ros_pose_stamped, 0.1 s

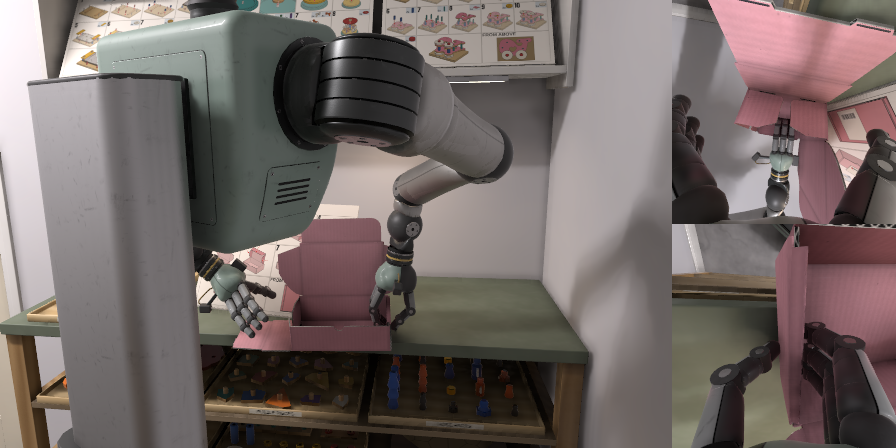R 538 46 29, -5 14 -99, -62 77 14, 6, tips 0 -12 145, 23 13 144, 0 11 147, -23 10 146. L 365 259 62, 45 -62 -64, 81 59 0, 126, tips 0 97 130, 23 -95 133, 0 -94 134, -23 -95 133. Base. Camera -431 -592 508, 76 62 -21, 63 -78 -2
right_pose: {position: {x: 0.5383, y: 0.0464, z: 0.0293}, orientation: {x: 0.328, y: -0.942, z: -0.073, w: 0.001}}
right_gripper: {position: 0.0057}
right_thumb: {thumb_x: 0.0000, thumb_y: -0.0123, thumb_z: 0.1445}
right_index: {index_x: 0.0230, index_y: 0.0133, index_z: 0.1443}
right_middle: {middle_x: 0.0000, middle_y: 0.0111, middle_z: 0.1474}
right_ring: {ring_x: -0.0230, ring_y: 0.0096, ring_z: 0.1457}
left_pose: {position: {x: 0.3654, y: 0.2588, z: 0.0620}, orientation: {x: 0.411, y: 0.807, z: -0.194, w: 0.377}}
left_gripper: {position: 0.1261}
left_thumb: {thumb_x: 0.0000, thumb_y: 0.0967, thumb_z: 0.1301}
left_index: {index_x: 0.0230, index_y: -0.0955, index_z: 0.1329}
left_middle: {middle_x: 0.0000, middle_y: -0.0939, middle_z: 0.1336}
left_ring: {ring_x: -0.0230, ring_y: -0.0946, ring_z: 0.1333}
base: {forward: 0.0000, left: 0.0000, turn_left: 0.000}

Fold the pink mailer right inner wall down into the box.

right_pose: {position: {x: 0.5381, y: 0.0459, z: 0.0242}, orientation: {x: 0.328, y: -0.942, z: -0.074, w: 0.001}}
right_gripper: {position: 0.0000}
right_thumb: {thumb_x: 0.0000, thumb_y: -0.0067, thumb_z: 0.1423}
right_index: {index_x: 0.0230, index_y: 0.0103, index_z: 0.1444}
right_middle: {middle_x: 0.0000, middle_y: 0.0074, middle_z: 0.1462}
right_ring: {ring_x: -0.0230, ring_y: 0.0066, ring_z: 0.1447}
left_pose: {position: {x: 0.3862, y: 0.2383, z: 0.0520}, orientation: {x: 0.419, y: 0.803, z: -0.198, w: 0.375}}
left_thumb: {thumb_x: 0.0000, thumb_y: 0.0917, thumb_z: 0.1341}
left_index: {index_x: 0.0230, index_y: -0.0913, index_z: 0.1355}
left_middle: {middle_x: 0.0000, middle_y: -0.0901, middle_z: 0.1365}
left_ring: {ring_x: -0.0230, ring_y: -0.0899, ring_z: 0.1361}
